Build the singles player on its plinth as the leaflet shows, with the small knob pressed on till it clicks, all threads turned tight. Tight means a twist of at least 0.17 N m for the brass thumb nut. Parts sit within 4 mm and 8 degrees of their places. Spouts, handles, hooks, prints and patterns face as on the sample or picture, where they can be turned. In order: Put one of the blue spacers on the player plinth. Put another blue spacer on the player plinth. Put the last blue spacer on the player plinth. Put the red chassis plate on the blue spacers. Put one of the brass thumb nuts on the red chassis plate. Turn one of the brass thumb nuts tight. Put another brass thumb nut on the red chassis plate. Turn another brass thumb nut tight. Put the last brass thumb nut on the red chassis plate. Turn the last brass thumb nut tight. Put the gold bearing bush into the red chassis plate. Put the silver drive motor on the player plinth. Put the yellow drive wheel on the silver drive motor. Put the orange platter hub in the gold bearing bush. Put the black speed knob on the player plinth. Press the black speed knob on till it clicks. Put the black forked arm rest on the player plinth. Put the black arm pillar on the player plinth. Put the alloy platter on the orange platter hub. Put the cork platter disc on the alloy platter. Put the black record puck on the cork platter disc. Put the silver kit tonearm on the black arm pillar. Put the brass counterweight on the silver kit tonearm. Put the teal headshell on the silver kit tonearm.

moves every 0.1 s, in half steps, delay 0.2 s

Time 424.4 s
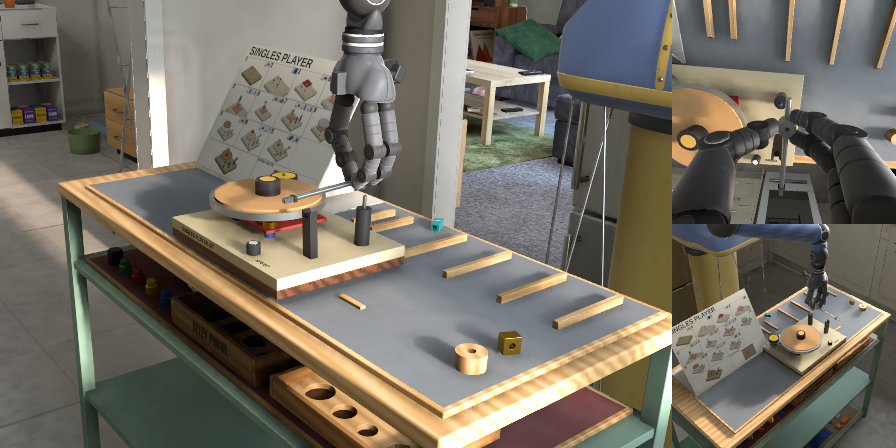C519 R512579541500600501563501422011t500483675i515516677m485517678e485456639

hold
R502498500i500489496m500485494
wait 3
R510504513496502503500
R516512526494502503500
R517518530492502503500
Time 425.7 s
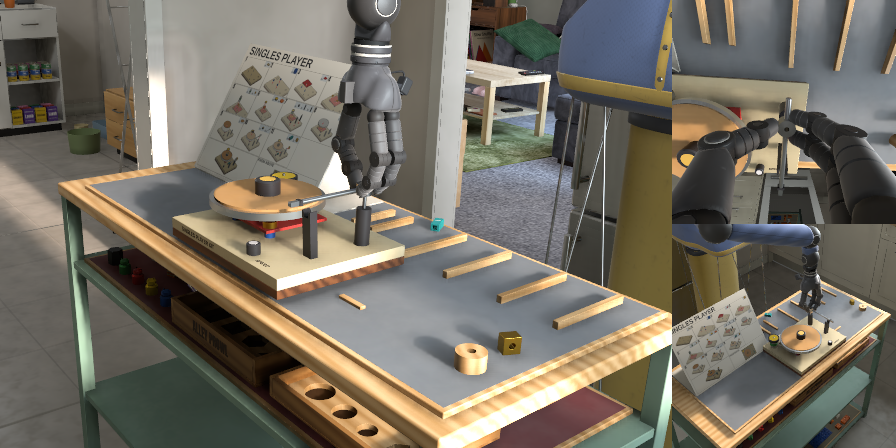C519 R514584547498600496562498421011t500483676i515516677m485517677e483460645

R502516500
R502514500
hold
hold
Rt500516494i500489496m500485494
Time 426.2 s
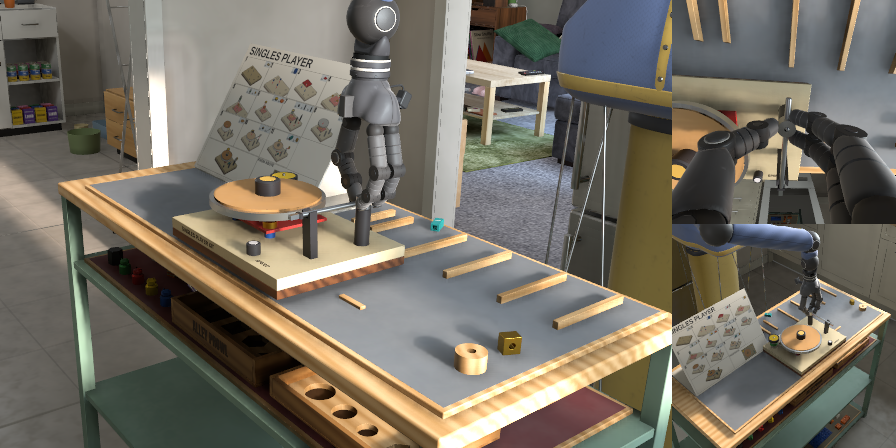C519 R514589547498600496562498421011t500483676i515516677m485517677e483462645

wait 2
Rt500508497i500494498m500492497
Rt500500499i500499500m500499500
Rt500498500i500501500m500501500
Rt500498500i500503500m500502500
Rt500497500i500504500m500504500
Rt500493500i500509500m500508500
Rt500493500i500509500m500508500
Rt500495501i500506501m500505501
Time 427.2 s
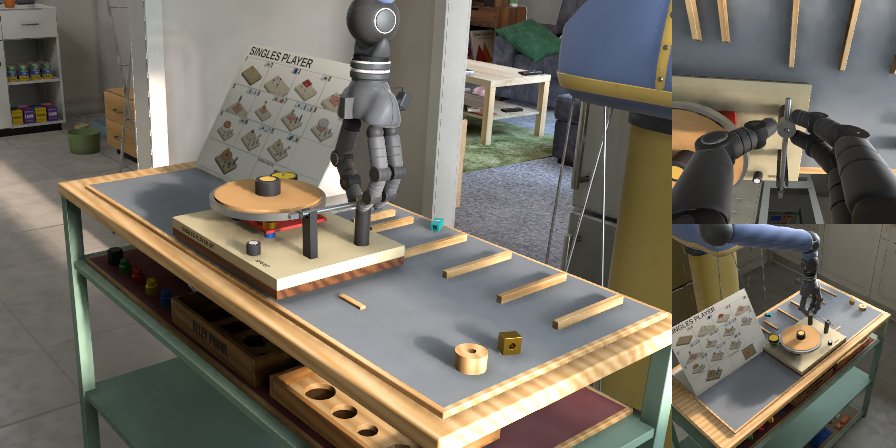C519 R514590547498600495562498421018t500479676i515519677m485520678e483462645

Rt500497501
hold
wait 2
R504484499
R504462499
R509442491500496500500
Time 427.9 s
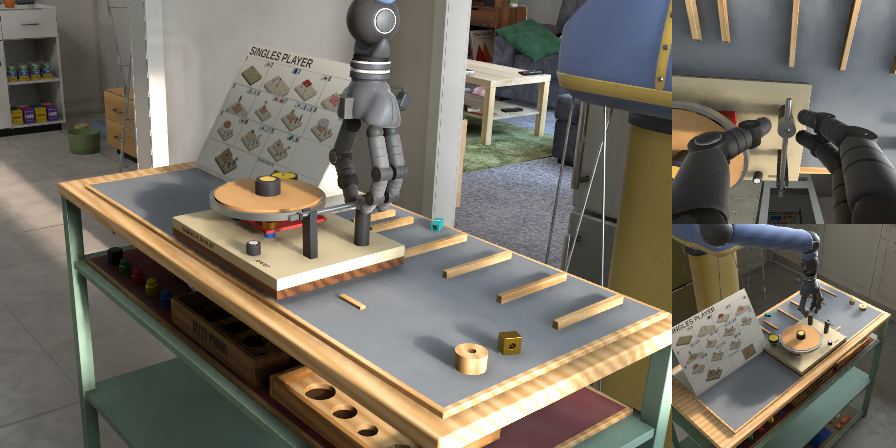C519 R514590547498600495562498421033t500472677i515527678m485527679e483462645

R520430475502490500500
R535444450502480500500e519466451
R552480427502472500500e526484417
R560510416504466499500e529502400
R561518410502464500500e533508398
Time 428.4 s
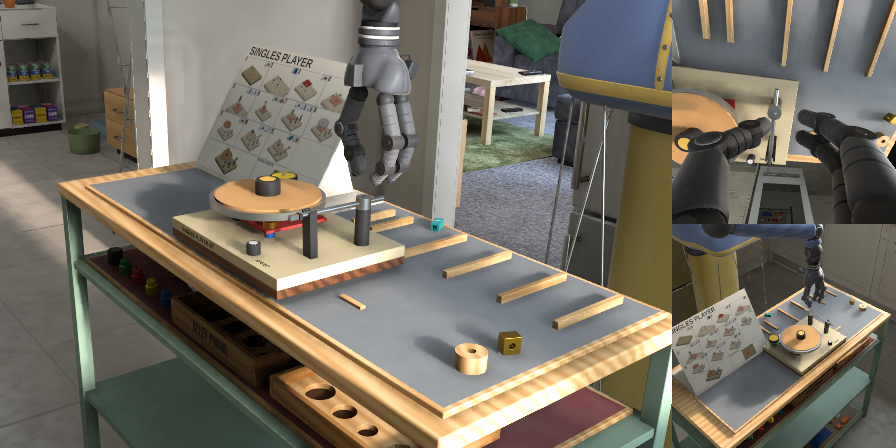C519 R518576541498600495568498427033t500472677i515527678m485527679e485454641

R561518412502464500500
R564516413502464500500
R562516414500466500500
R562516414500466500500e548512408
R561516412500464500500e556510404
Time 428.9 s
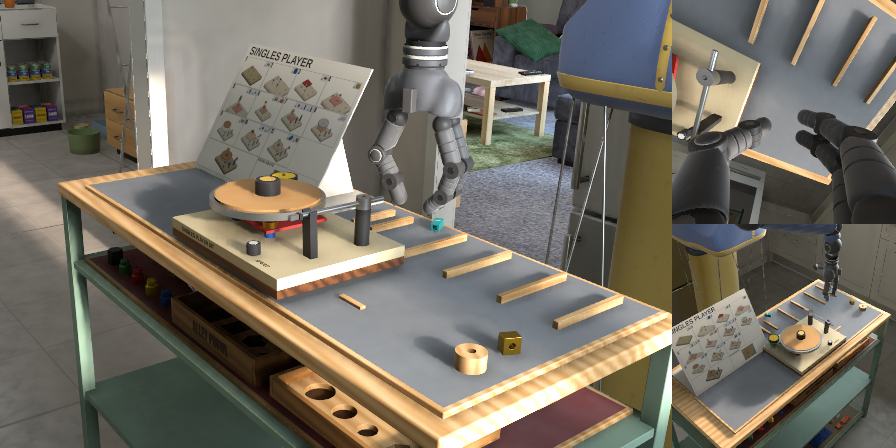C519 R533581517500600499588499453033t500472677i515527678m485527679e495455612

R561516412500464502500e561508408
R563518411500464502500e567512407
R562516414500466502500e569512412
R555522423500468500500
R546536434500472500500
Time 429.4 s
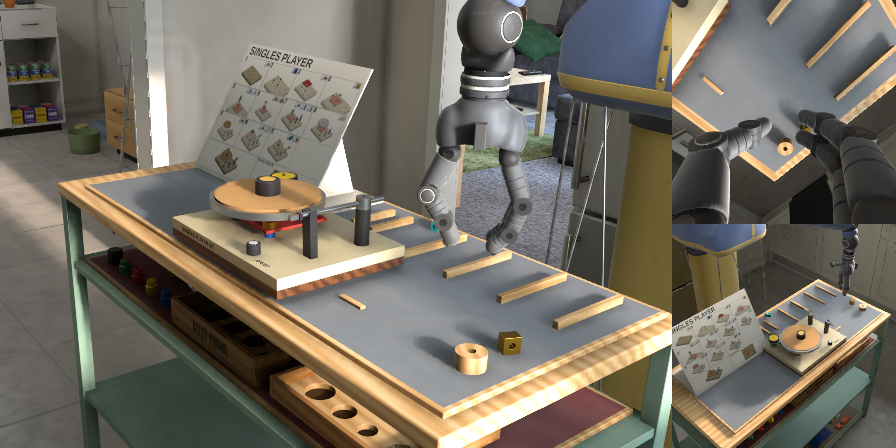C519 R550586493500600501599500485033t500472677i515527678m485527679e512457586

R531552455500482500500
R515564479498492502500
R506562497
R502540502
R500520502
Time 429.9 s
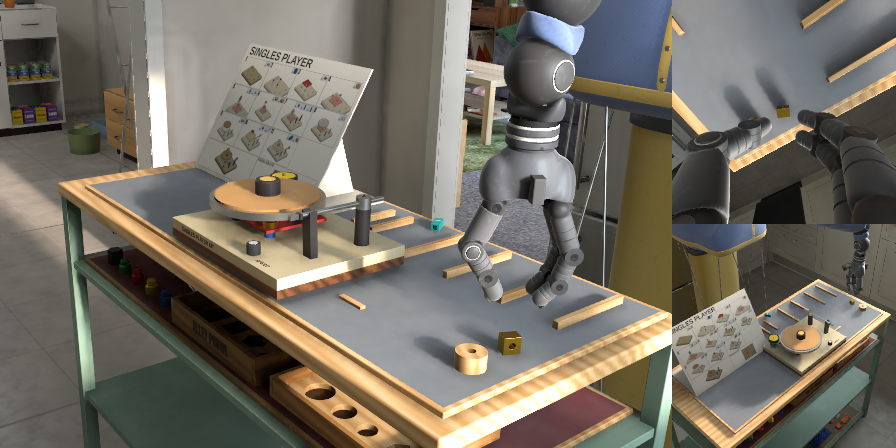C519 R560598478500600502600500506033t500472677i515527678m485527679e525466570

hold
hold
hold
hold
hold
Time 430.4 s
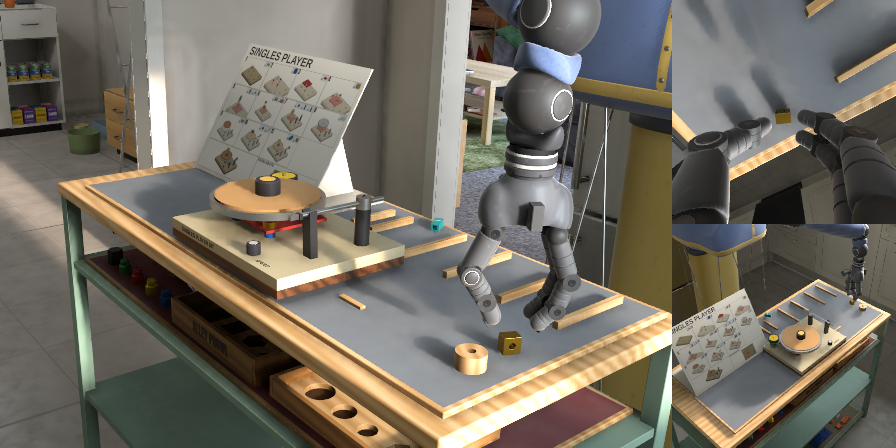C519 R560604478500600501600500506033t500472677i515527678m485527679e525470569

R500512500500504500500
R498526500500508500500e501522496
R498534500500506500500e507526491
R500534500500504500500
R502528500
R502518500
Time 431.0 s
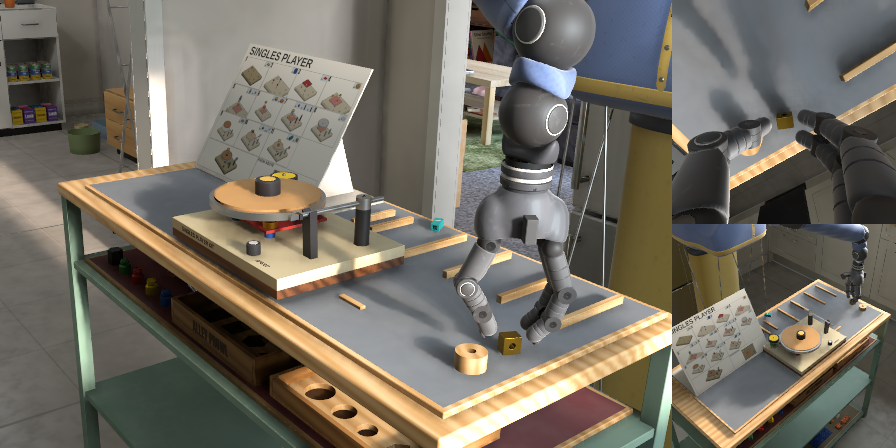C519 R559610478500600501600500502033t500472677i515527678m485527679e526473569

hold
hold
hold
Rt500505500i500495500m500494500
hold
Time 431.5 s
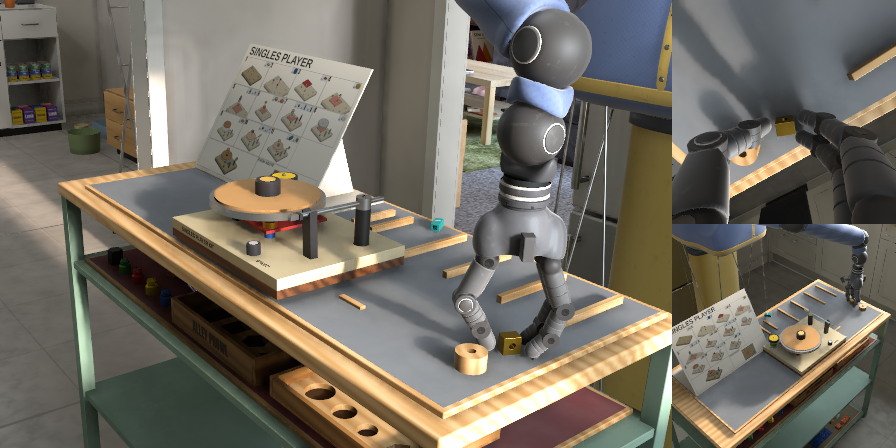C519 R559614478500600501600500501033t500472677i515527678m485527678e526476568

Rt500506500i500495500
Rt500506500i500495500m500493499
Rt500505500i500495500m500493499
Rt500506500i500494500m500493500
R502502502t500500499i500500499m500495500
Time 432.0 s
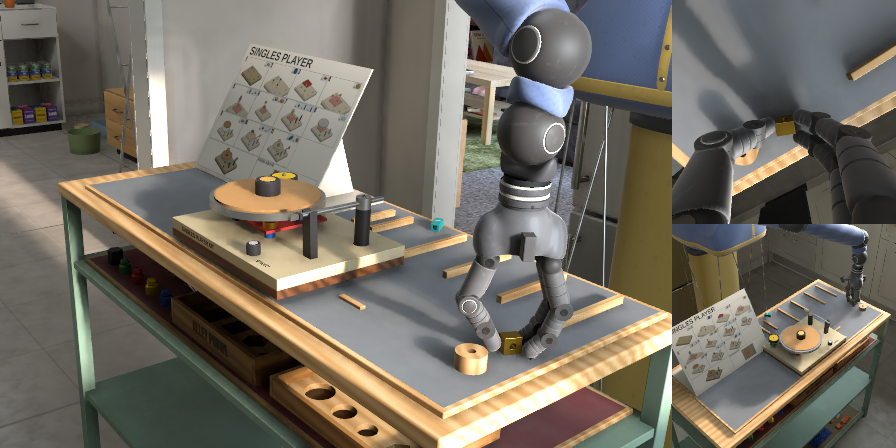C519 R559614478500600501600500502021t500478677i515521678m485522678e526476568

Rt500500499i500500499m500495500
Rm500494499
hold
Rt500501500m500494500
Rt500499500m500495500
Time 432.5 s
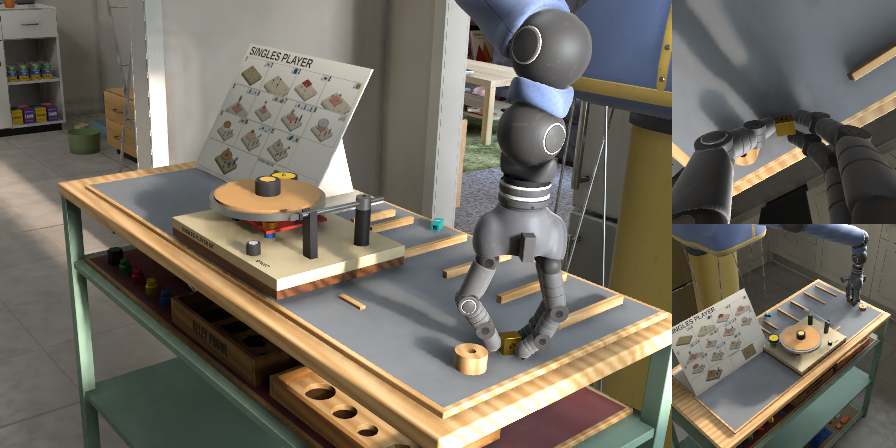C519 R559614478500600501600500501017t500478676i515521678m485515678e526476568

Rm500495500
Rt500504499i500496499m500497499
Rt500515494i500488496m500489495
Rt500525489i500481493m500482491
Rt500526488i500478491m500482491
Ri500477490m500487493
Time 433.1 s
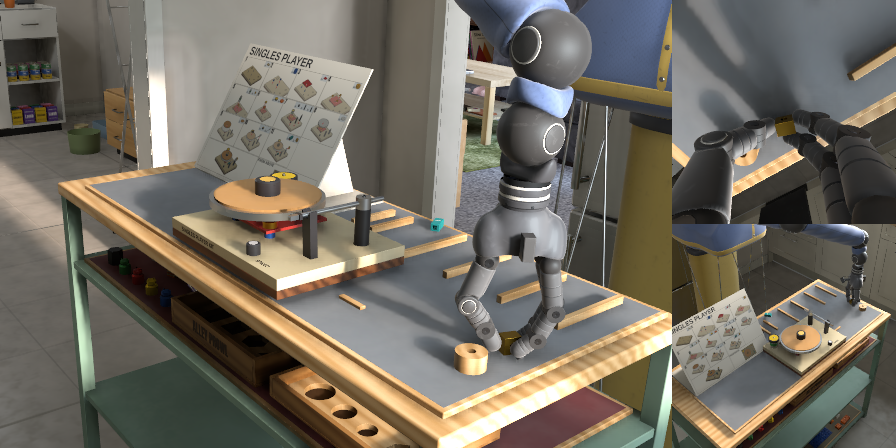C519 R559614478500600501600500501011t500480676i515520678m485507677e526476568

Rt500524488i500476490m500489494
Rm500490495
hold
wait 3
R502484502
R502466502
